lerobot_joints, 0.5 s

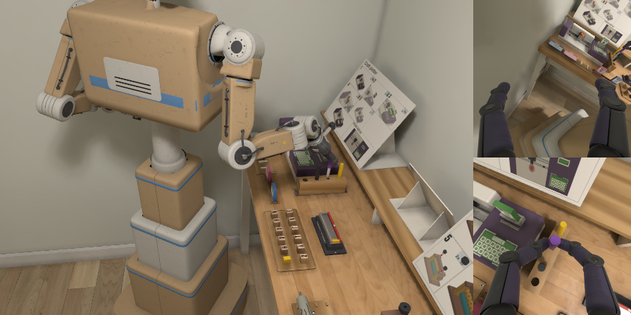R joints -22 2 41 115 -29 -56 120, 280 -516 954, 52 -32 -79, -53 -85 0, 8, tips 0 -10 144, 0 14 145. L joints -43 4 15 117 -55 -8 113, 217 155 979, 62 -63 -46, -48 -77 41, 126, tips 0 75 146, 0 -74 147. Torso joints 700. Base. Camera -937 -727 1805, 73 36 -58, 44 -90 1
{"right_j1.pos": -22.3, "right_j2.pos": 1.5, "right_j3.pos": 40.8, "right_j4.pos": 115.3, "right_j5.pos": -29.4, "right_j6.pos": -55.8, "right_j7.pos": 120.1, "right_grip.pos": 6, "right_thumb_x.pos": 0.0, "right_thumb_y.pos": -10.4, "right_thumb_z.pos": 144.5, "right_index_x.pos": 0.0, "right_index_y.pos": 13.9, "right_index_z.pos": 145.4, "left_j1.pos": -42.9, "left_j2.pos": 3.7, "left_j3.pos": 15.4, "left_j4.pos": 117.3, "left_j5.pos": -54.8, "left_j6.pos": -8.4, "left_j7.pos": 113.4, "left_grip.pos": 100, "left_thumb_x.pos": 0.0, "left_thumb_y.pos": 74.6, "left_thumb_z.pos": 146.0, "left_index_x.pos": 0.0, "left_index_y.pos": -74.1, "left_index_z.pos": 146.5, "t1.pos": 700.3, "forward.pos": 0.0, "left.pos": 0.0, "turn_left.pos": 0.0}

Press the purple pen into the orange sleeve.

{"right_j1.pos": -15.5, "right_j2.pos": 3.5, "right_j3.pos": 34.6, "right_j4.pos": 123.2, "right_j5.pos": -40.2, "right_j6.pos": -68.9, "right_j7.pos": 130.2, "right_grip.pos": 0, "right_thumb_x.pos": 0.0, "right_thumb_y.pos": 16.3, "right_thumb_z.pos": 128.7, "right_index_x.pos": 0.0, "right_index_y.pos": -26.7, "right_index_z.pos": 118.0, "left_j1.pos": -42.9, "left_j2.pos": 3.7, "left_j3.pos": 15.3, "left_j4.pos": 117.1, "left_j5.pos": -54.8, "left_j6.pos": -8.3, "left_j7.pos": 113.3, "left_grip.pos": 100, "left_thumb_x.pos": 0.0, "left_thumb_y.pos": 74.6, "left_thumb_z.pos": 146.0, "left_index_x.pos": 0.0, "left_index_y.pos": -74.1, "left_index_z.pos": 146.5, "t1.pos": 701.0, "forward.pos": 0.0, "left.pos": 0.0, "turn_left.pos": 0.0}
